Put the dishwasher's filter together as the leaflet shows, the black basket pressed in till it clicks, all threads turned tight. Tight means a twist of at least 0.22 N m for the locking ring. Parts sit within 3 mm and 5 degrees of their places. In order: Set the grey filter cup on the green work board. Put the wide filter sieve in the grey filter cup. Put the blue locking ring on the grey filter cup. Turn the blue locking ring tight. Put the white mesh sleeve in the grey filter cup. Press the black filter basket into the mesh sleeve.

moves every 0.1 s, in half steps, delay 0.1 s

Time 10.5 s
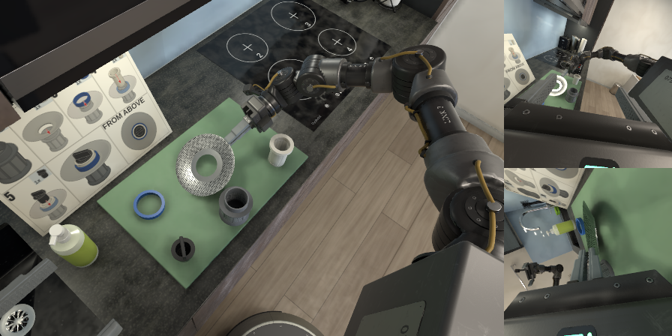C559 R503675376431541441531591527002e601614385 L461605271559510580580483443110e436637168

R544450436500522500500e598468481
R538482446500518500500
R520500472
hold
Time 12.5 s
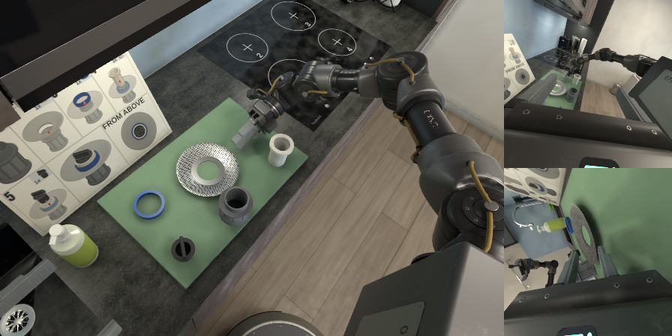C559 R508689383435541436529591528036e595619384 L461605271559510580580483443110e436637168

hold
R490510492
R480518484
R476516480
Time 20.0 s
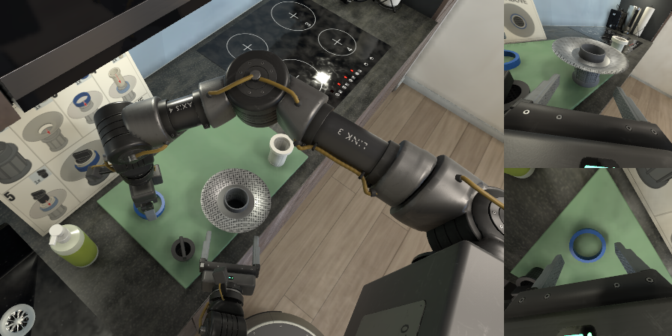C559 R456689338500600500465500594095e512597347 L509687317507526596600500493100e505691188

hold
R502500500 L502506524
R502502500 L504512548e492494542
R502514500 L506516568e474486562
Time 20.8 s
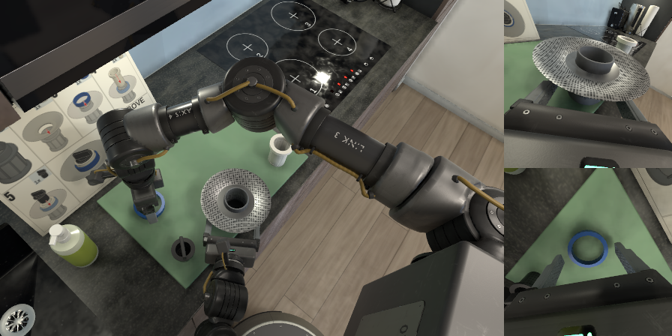C559 R456694338500600500465500594095e512600347 L509691334506526596600500493100e498688203

R502520498 L504508528e474482532
R502512500 L500504516e484488520
Le494494508
L500500500
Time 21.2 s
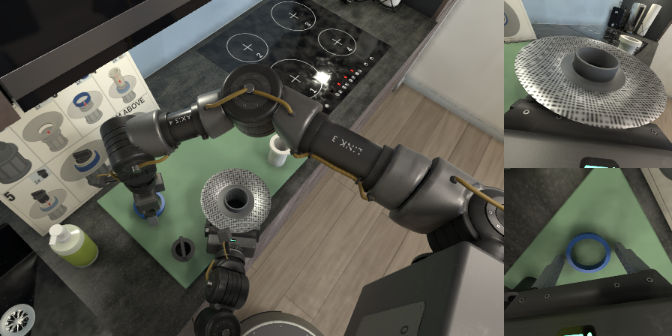C559 R456698338500600500465500594095e511603347 L510693339506526596600500493100e493684209

R500498500500500500473 L502498500500500500460
L502500500500500500460
L500500500500500500460
L500500500500500500468
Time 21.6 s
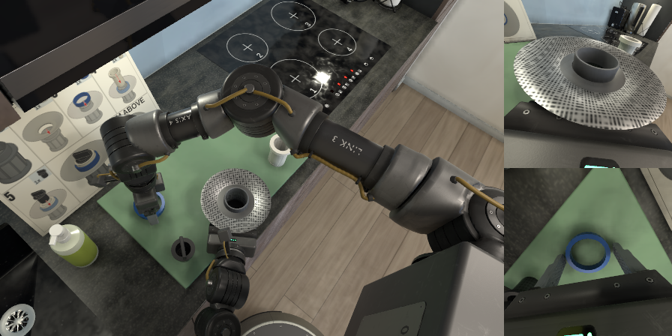C559 R456697338500600500465500594081e511603347 L510693339506526596600500493075e493684209

hold
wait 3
R518482498500482500500
R536462498500464500500
R558438500500442500500
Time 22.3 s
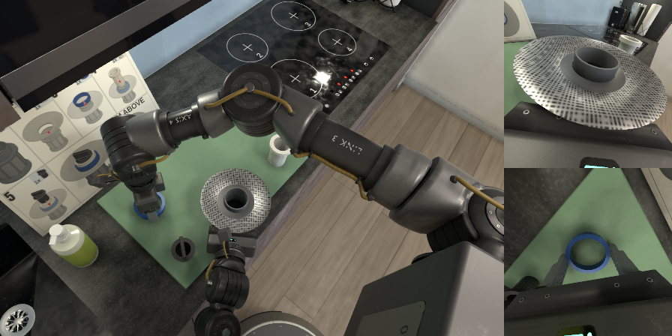C559 R457696338500600500461500592075e512602348 L510693339507526596600500493066e493684209

R576424498500428500500
R586416499500420498500
R588416499500416498500
R590430499500414498500
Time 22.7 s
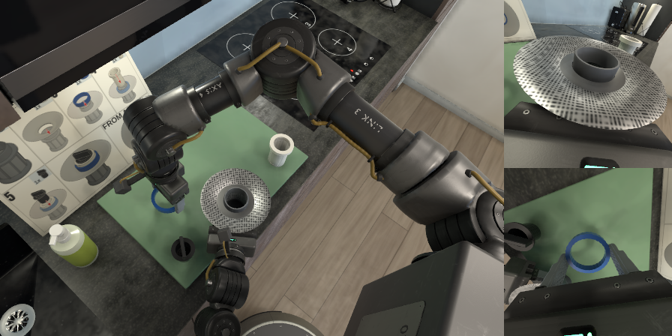C559 R473680338499600501419499558075e526584362 L510693339507526596600500493066e493684209

R592448497498410498500
R594474499498408496500e560462534
R596494499500408496500e556472530
R594510499500410498500
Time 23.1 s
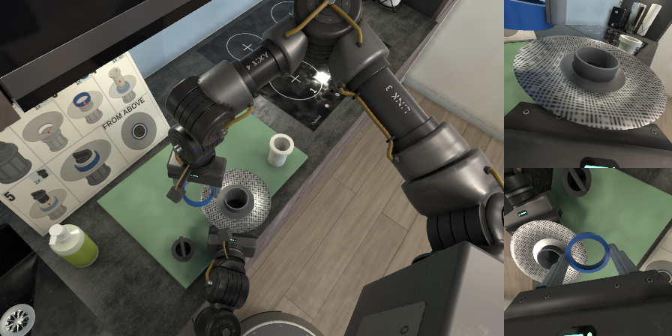C559 R489671337499600500400499507075e536576368 L510693339507526596600500493066e493684209

R586514497500416498500
R568512498500434498500
R546508498500454500500
R524506500500478500500
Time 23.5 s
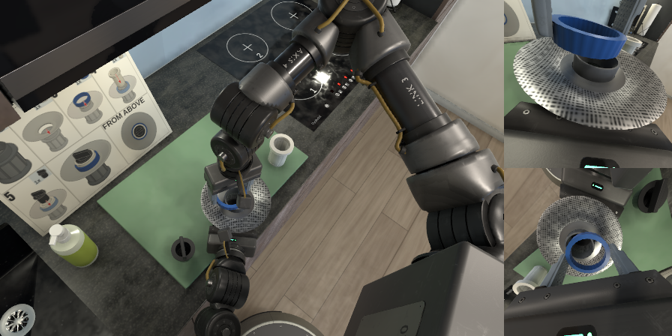C559 R507673337500600500413500451075e546575373 L510693339507526596600500493066e493685209

hold
R500500500500500498500
hold
hold
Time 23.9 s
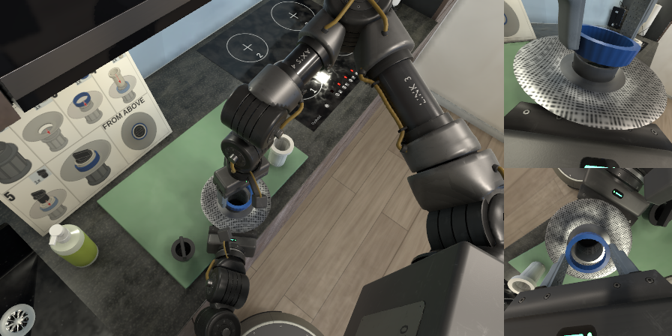C559 R510674337500600500418500442075e548576375 L510693339507526596600500493066e493685209

R500508498
R498514498
R498518498
R500518500
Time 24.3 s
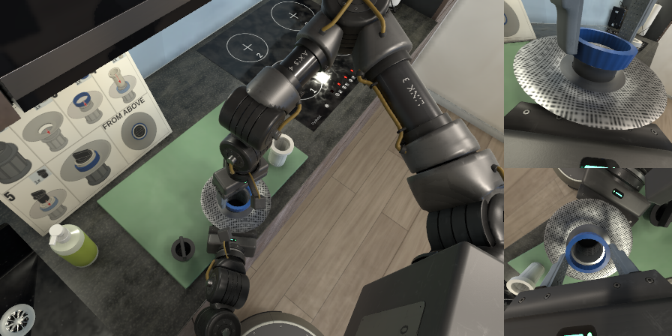C559 R509676337500600500418500442075e547577374 L510693339506526596600500493066e493685209

R500516500
R500514500500504502500
R500508498500524502500
R500504498500552500500
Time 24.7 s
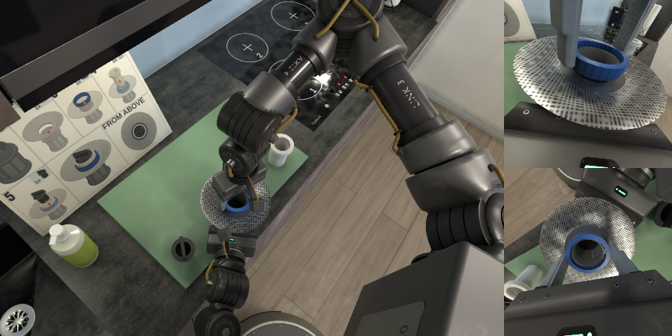C559 R509679337500600500418500443075e546579375 L510693339506526596600500493066e493685209

R500504498498580500500e500504500
R500504500498598500500
R500504500500608500500
R498504500500610500500
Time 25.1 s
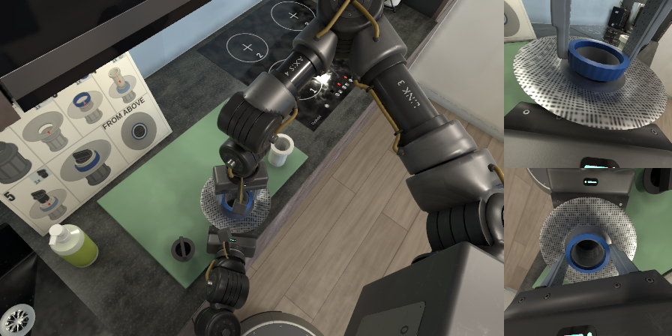C559 R510679337500600500401500489075e546580375 L510693338506526596600500493066e493684209

R498504500500610500500e500508502
R498504500500610502500
R498504498500610502500
R498504500500610500500e500506500
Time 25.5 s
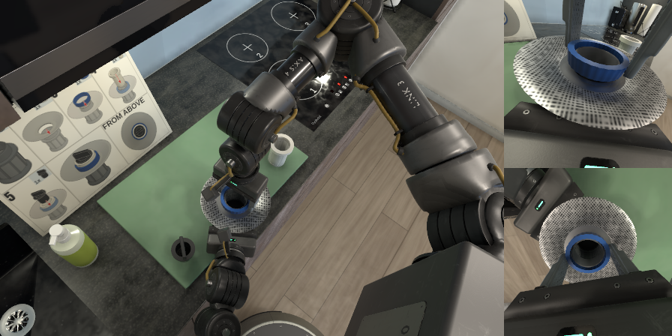C559 R510679337500600500421500561075e547581376 L510693339506526596600500493066e493684209

R498504500500610500500
R498504500502610500500 L500498500500500500500
R498504500502610500500
R498504500500610500500e498506500
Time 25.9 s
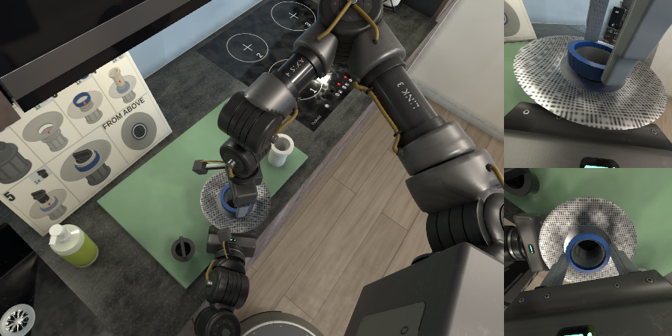C559 R510679337500600500486500599075e547583376 L510693339506526596600500493066e493685209

R498504500500610500500
R498504500502610500500
R498504500502610500500
R498504502502610500500e498504500
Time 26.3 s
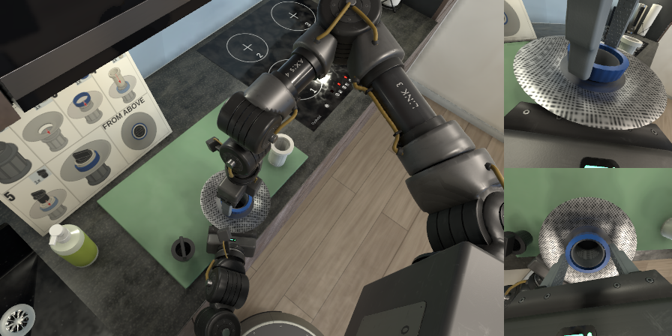C559 R510679337500600500559500581075e547584376 L510693339506526596600500494066e493684209

R500502502500608500500
R500502502500610500500
R500502502500610500500
R500502500502610500500e496502498
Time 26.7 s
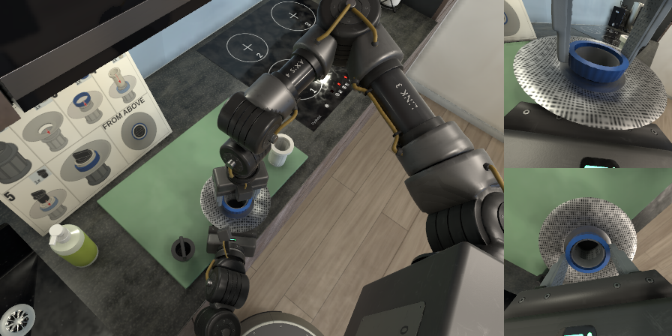C559 R509679337500600500599500516075e548585377 L510693339506526596600500494066e493684209

R500502500502610500500
R500502500500608500500
R500502500500608500500
R500502502500608500500e500502500
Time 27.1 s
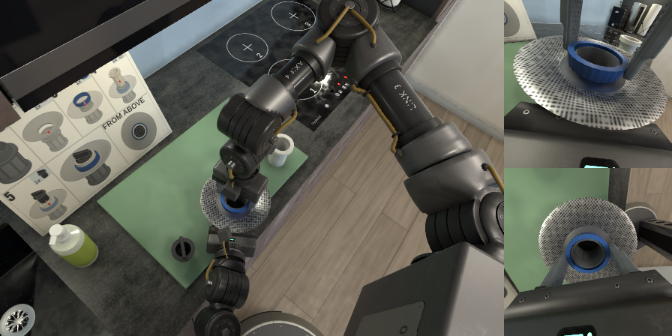C559 R509679337500600500582500443075e548586377 L510693339506526596600500493066e493685209

R500502500500608500500
R500502500500610500500e498492498
R500502500500608500500e496484496
R500502500500604500500
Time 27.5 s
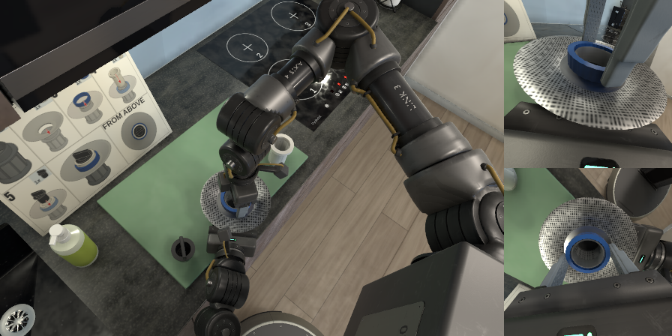C559 R509679337500600500519500402075e548586377 L510693339506526596600500493066e493685209

R500500500500584500500
R502502500500558500512
R500500500500528500500
R500500498 L500500498
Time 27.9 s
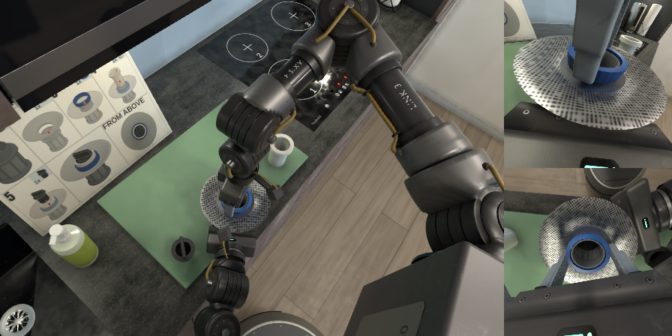C559 R509680337500600500458500409086e548586377 L510693339506526596600500493066e493684209

hold
R500500498500496500500
R500500500500474500500
R500500500500446500500e498492498
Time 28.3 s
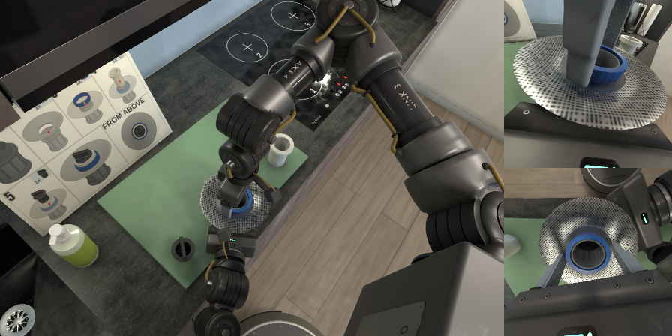C559 R509680337500600500457500410087e547586376 L510693338506526596600500493066e493684209

R500498500500416500500
R500498498500398500500
R502500498500388500500e498492498
R500500500500386500500
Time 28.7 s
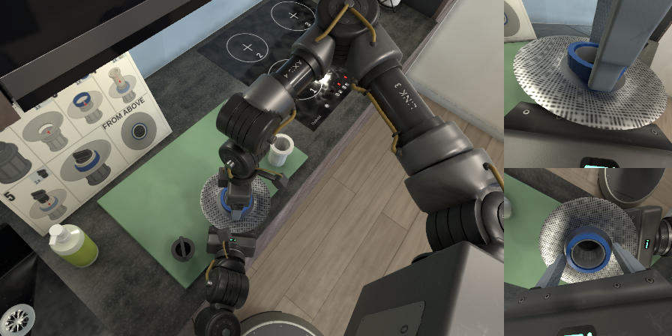C559 R509680337500600500508500400087e547585376 L510693338506526596600500493066e493684209

R500498500500386500500
R500500500500388500500
R500500500500386500500e500492500
R500500500500388500500
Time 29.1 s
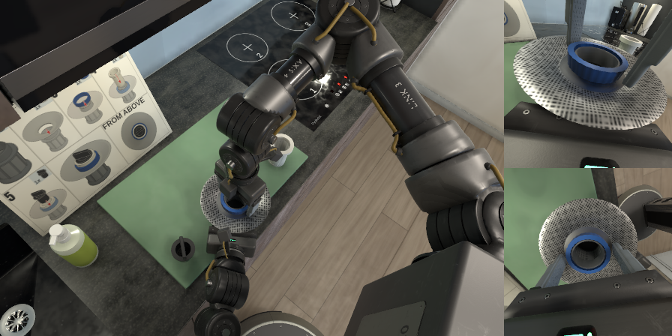C559 R509680337500600500578500438087e547584376 L510693338506526596600500493066e493684209

R500498500500386500500
R500498498500388500500e500490498
R500498500500388500500
R500500500500386500500
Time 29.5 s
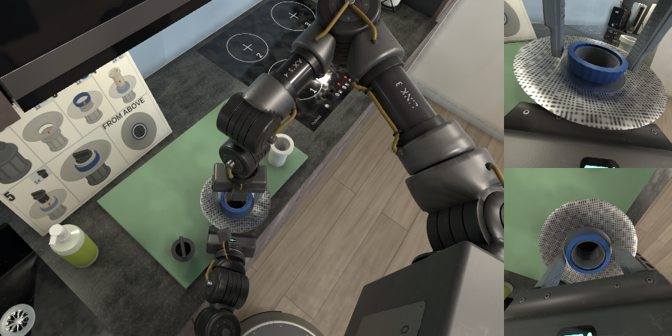C559 R509680337500600500599500513087e547582376 L510693338506526596600500493066e493684209

R500500500500386500500e498492498
R500500500500388500500
R500498500500388500500
R500500498500386500500
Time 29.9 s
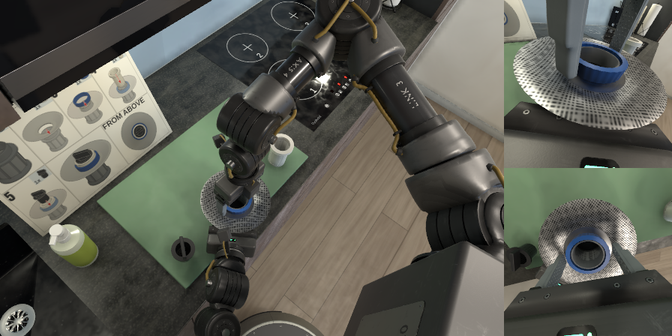C559 R509679337500600500560500580087e546580375 L510693339506526596600500493066e493684209

R500500500500388500500e498494498
R500500500500390500500
R500498500498412500500
R500498498498442500500
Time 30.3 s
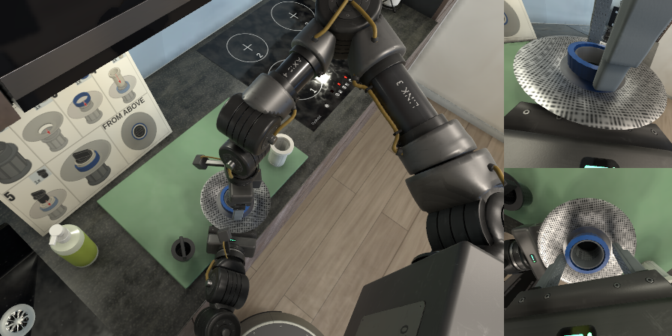C559 R509680337500600500484500599087e546580375 L510693338506526596600500493066e493684209

R500500500500470500500e500494500
hold
hold
R500500498500502500481
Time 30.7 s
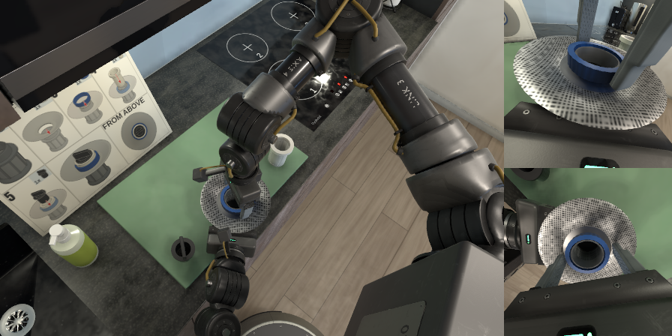C559 R509679337500600500457500590087e546579374 L510693338506526596600500493066e493684209

hold
hold
hold
hold
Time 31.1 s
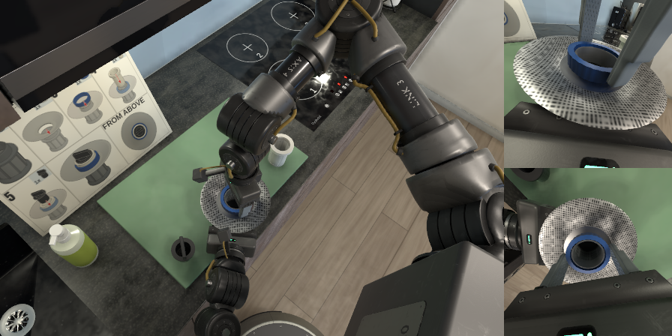C559 R509679337500600500458500591075e546579374 L510693339506526596600500493066e493684209

hold
R500500500500526500504
R500500500500556500500
R500500500500584500500
R500500500500600500500e502500500
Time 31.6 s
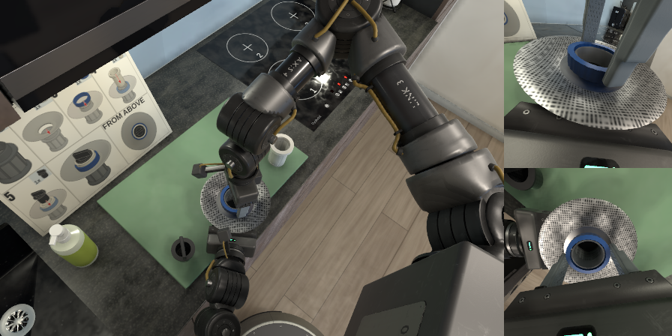C559 R509680337500600500475500597075e546580375 L510693339506526596600500493066e493684209

R500500500500608500500
R500500500500610500500
R500500500500612500500
R500500500500612500500e500502500
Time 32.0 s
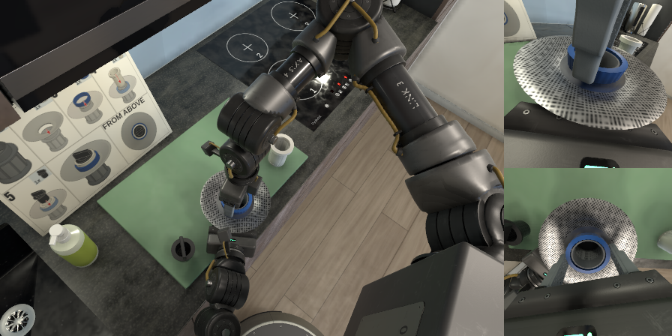C559 R509680337500600500556500583075e547581375 L510693338506526596600500493066e493685209

R500500500502610500500
R500500500502612500500
R500500500500612500500
R500500500500610500500
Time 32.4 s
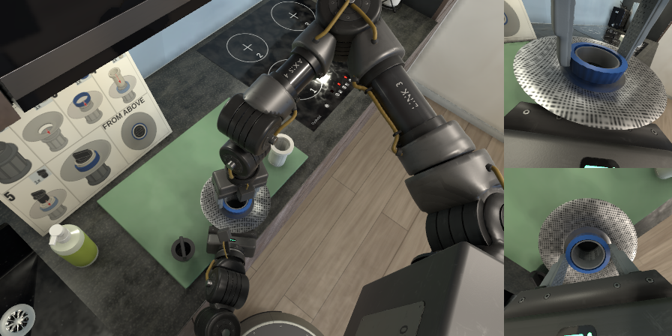C559 R509680337500600500596500528075e547582375 L510693338506526596600500493066e493685209

R500500500500610500500e500502502
R500500500500612500500
R500500500500612500500
R500500500500610500500e500506500
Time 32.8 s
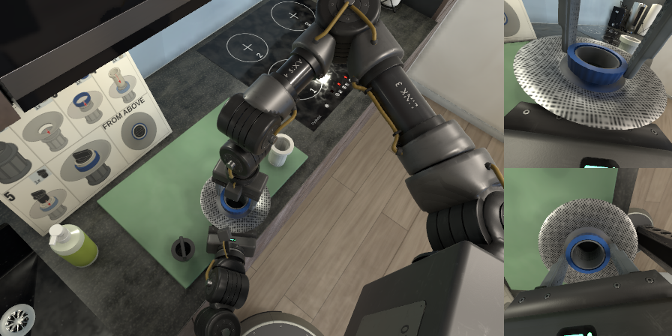C559 R509680337500600500587500452075e547583376 L510693339506526596600500493066e493684209

R500500500500612500500
R500500500500612500500
R500500500500612500500e500504498
R500500500500606500500
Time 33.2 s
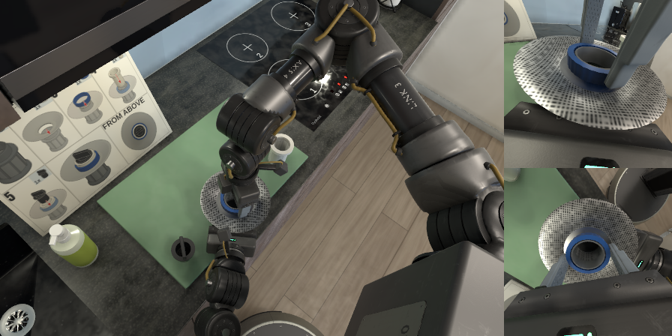C559 R509680337500600500527500404075e547585376 L510693339506526596600500493066e493684209

R500500500500586500500
R500500500500560500512
R500500500500530500500
hold
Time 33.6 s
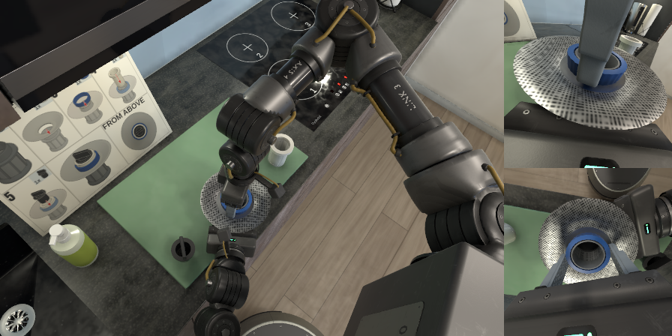C559 R510680337500600500467500406075e547586376 L510693339506526596600500493066e493685209

hold
hold
hold
R500500500500496500500
R500500500500472500500
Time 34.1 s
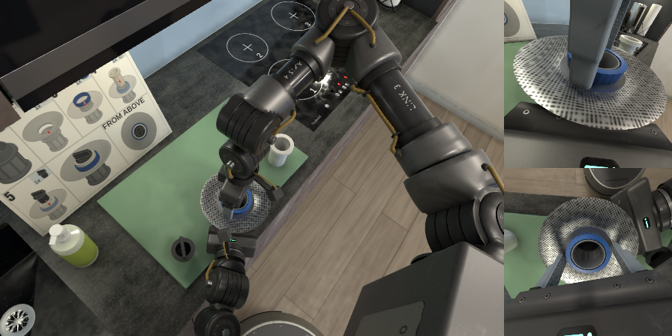C559 R510680337500600500463500407087e547586376 L510693338506526596600500493066e493685209

R500500500500446500500
R500500500500416500500e496492496
R500500498500398500500
R500498498500388500500
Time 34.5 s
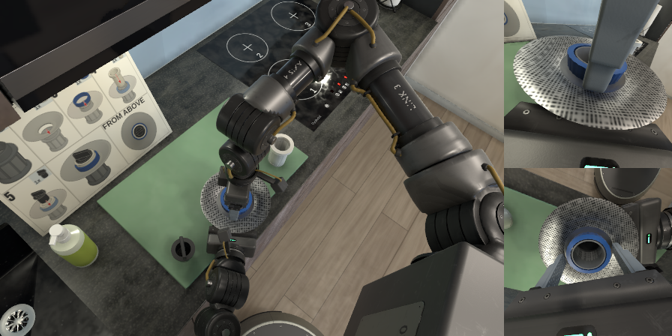C559 R509680337500600500497500400087e547585376 L510693338506526596600500493066e493685209

R500500500500386500500e498492498
R500500500500388500500
R500500500500386500500
R500500500500386500500e498492498
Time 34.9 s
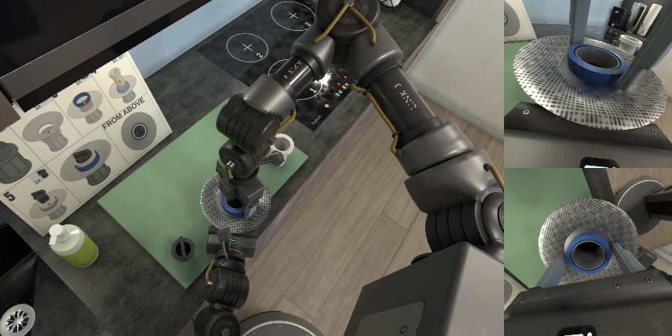C559 R509680337500600500570500428087e547584376 L510693338506526596600500493066e493685209

R500500500500386500500
R500498500500386500500
R500500500500386500500
R500500500500388500500e500492500
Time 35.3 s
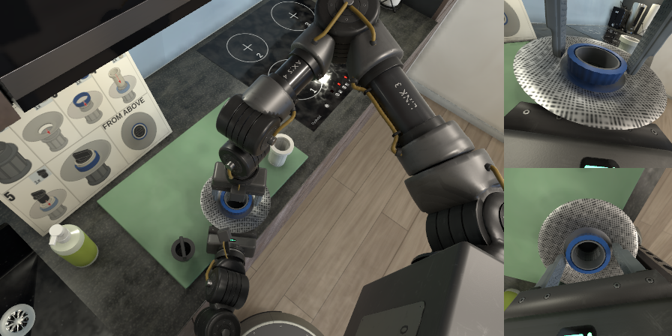C559 R509680337500600500600500501087e546583375 L510693338506526596600500493066e493685209

R500500500500388500500
R500498498500386500500
R500500498498386500500e500492498
R500500500498388500500
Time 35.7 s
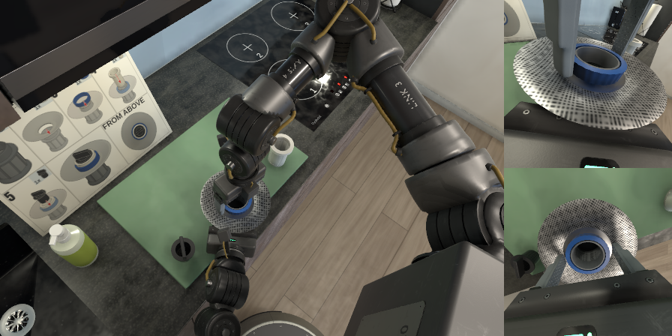C559 R509680337500600500568500573087e546582375 L510693338506526596600500493066e493684209

R500500500500388500500
R500498500500386502500
R500498500500386500500e498490498
R500500500500386500500
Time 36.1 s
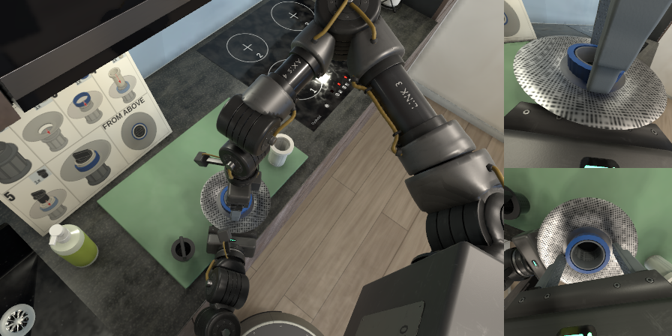C559 R509680337500600500494500600087e546581375 L510693338506526596600500493066e493685209

R500500500500386500500
R500500498500388500500e498494498
R500500500500386500500
R500500498500386500500e496490496
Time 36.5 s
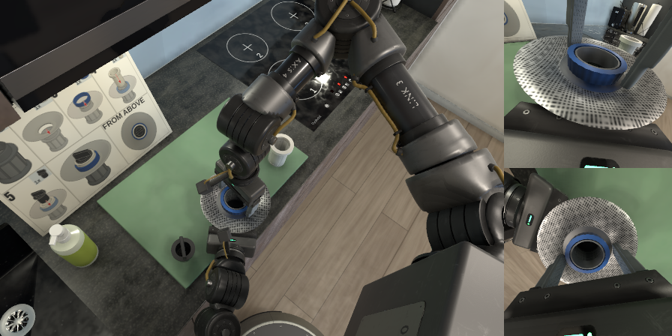C559 R509680337500600500424500565087e546579374 L510693338506526596600500493066e493684209

R500500500500386500500
R500498500500388500500
R500498500500390500500e498490496
R500500500500414500500
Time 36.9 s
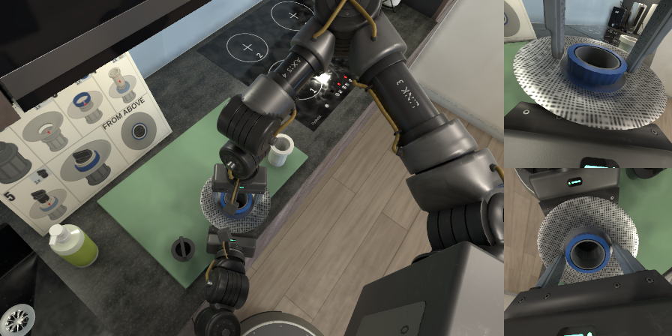C559 R509680337500600500401500489087e545578374 L510693338506526596600500493066e493684209

R500500500500440500500
R500500500500470500500
hold
hold
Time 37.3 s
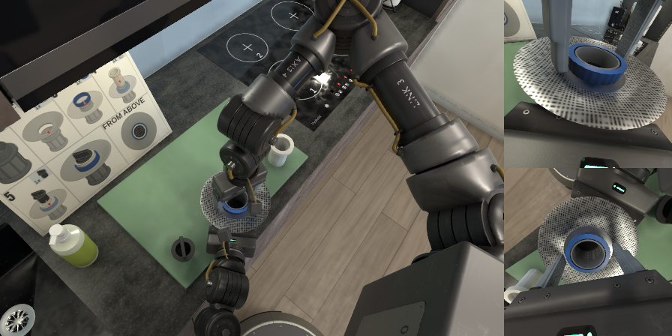C559 R509680337500600500416500446087e545577373 L510693338506526596600500493066e493684209

R500500498500500498481
hold
R500500500500500500500
hold
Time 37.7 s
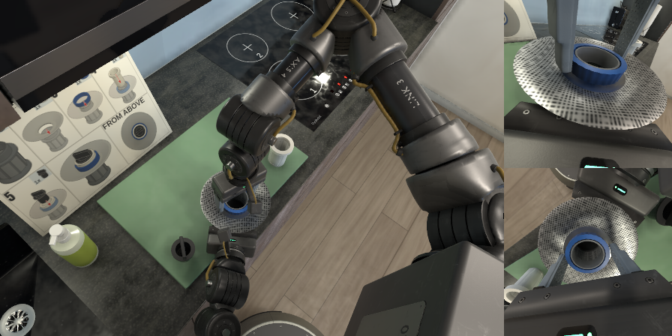C559 R509680337501600500416501445075e544576373 L510693338506526596600500493066e493684209

hold
hold
R500500500500528500506
R500500500500558500500
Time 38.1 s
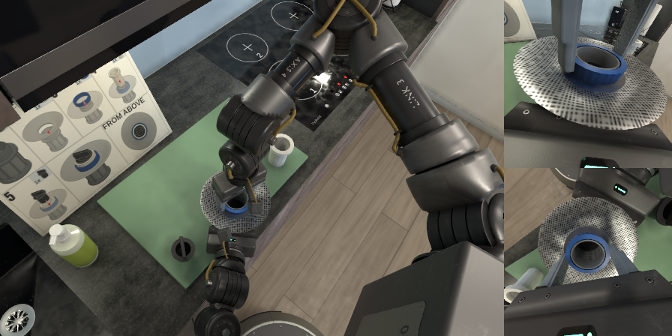C559 R509680337500600500416500446074e544576373 L510693338506526596600500493066e493684209

R500500500500584500500e502504502
R500500500500602502500
R500500500500612502500
R500500500500614500500e502506502
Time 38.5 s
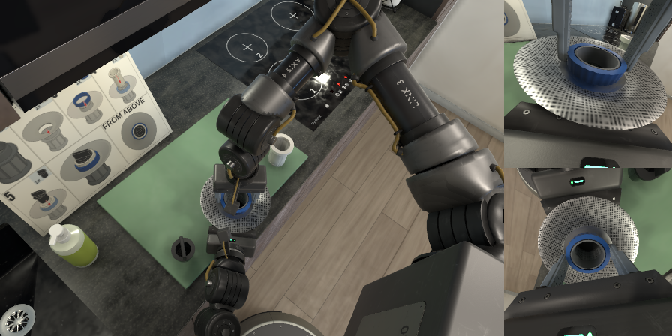C559 R509680337500600500400500507074e545578374 L510693339506526596600500493066e493684209

R500500500500612500500
R500500498500614500500
R500500498502612500500e502508504
R500500500502614500500
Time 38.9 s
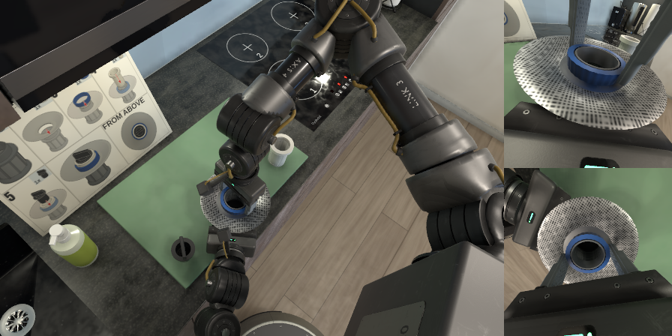C559 R510680337500600499436501577074e546579374 L510693339506526596600500493066e493684209

R498500500502614500500e500504502
R498502500500614500500
R498502500502614500500e500502502
R500502500502614500500
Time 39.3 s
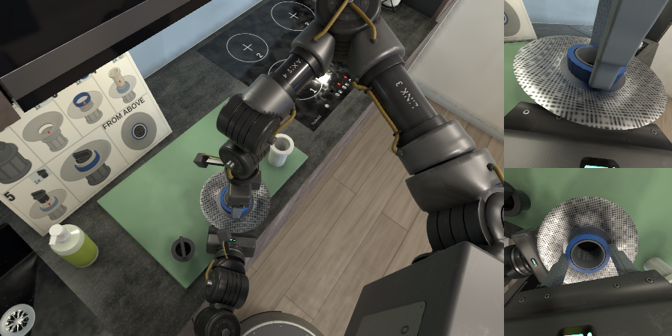C559 R509680337500600499511501599074e546581375 L510693339506526596600500494066e493684209

R500502500502614500500
R500502502502610500500e500504502
R500502502500588500500
R500500502502558500500
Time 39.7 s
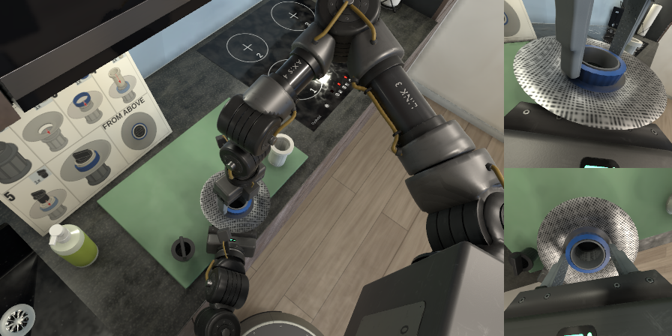C559 R510681337500600500581500559074e547582376 L510693339507526596600500493066e493684209

R498500500502532500500
R498500498500516500506
hold
hold
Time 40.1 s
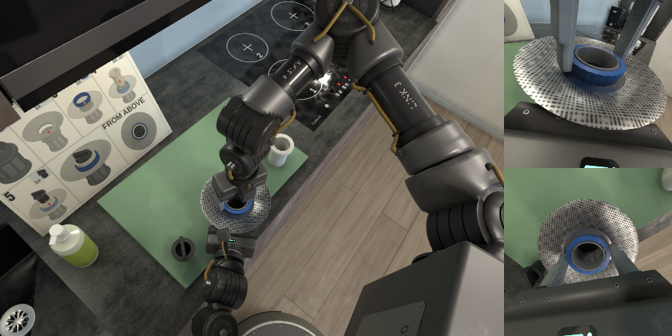C559 R509681337500600500588500548075e546582375 L510693338508526596600500492066e492684209

R500500500
hold
hold
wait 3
R500500500500502500513
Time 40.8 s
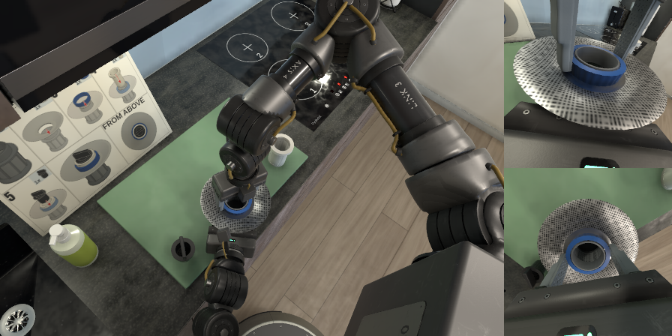C559 R509681337500600500588500548075e546582375 L510693338508526596600500492066e493684209

hold
hold
hold
R500488500
